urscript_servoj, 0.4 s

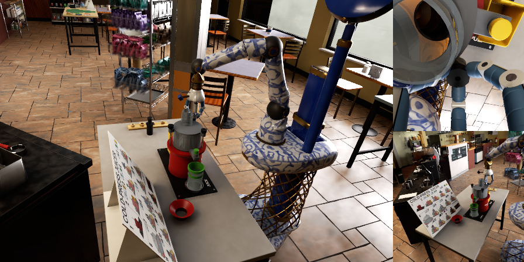R joints -13 18 -34 103 11 63 82, 471 -109 272, 0 0 -100, -28 -96 0, 20, tips 0 -18 147, 15 9 146, -16 9 146. Torso joints 489. Base. Camera 924 1011 878, -34 -80 -50, -94 34 9
servoj([-0.2324, 0.3086, -0.5948, 1.8004, 0.1970, 1.0921, 1.4248])
rq_move(219)
set_thumb([0.000, -0.018, 0.147])
set_index([0.015, 0.009, 0.146])
set_middle([-0.016, 0.009, 0.146])
set_torso([0.489])
set_base([0.000, 0.000, 0.0000])

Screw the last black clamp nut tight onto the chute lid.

servoj([-0.1905, 0.3018, -0.5423, 1.7967, 0.1774, 1.0932, 1.1621])
rq_move(213)
set_thumb([0.000, -0.021, 0.147])
set_index([0.016, 0.010, 0.146])
set_middle([-0.018, 0.011, 0.147])
set_base([0.000, 0.000, -0.0001])
